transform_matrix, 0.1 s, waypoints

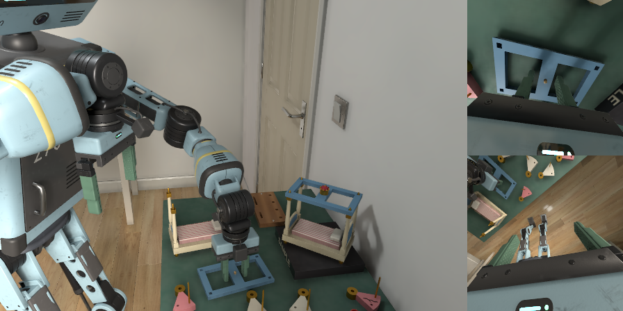R 362 -203 1160, 0 -1 -100, 0 -100 1, 110. L 539 5 813, 0 0 -100, 83 56 0, 42. Base. Camera 707 -703 1496, -22 88 -43, 97 24 1
right matrix: 1.000 -0.002 0.004 0.362 -0.002 -1.000 -0.007 -0.203 0.004 0.007 -1.000 1.160; gripper: 0.110
left matrix: -0.558 0.830 0.001 0.539 0.830 0.558 -0.002 0.005 -0.002 0.000 -1.000 0.813; gripper: 0.042
base: 0.000 0.000 0.000

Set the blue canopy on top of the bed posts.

right matrix: 1.000 -0.001 -0.003 0.363 -0.001 -1.000 -0.003 -0.202 -0.003 0.003 -1.000 1.160
left matrix: -0.558 0.830 0.001 0.540 0.830 0.558 -0.001 0.006 -0.002 0.000 -1.000 0.813; gripper: 0.016
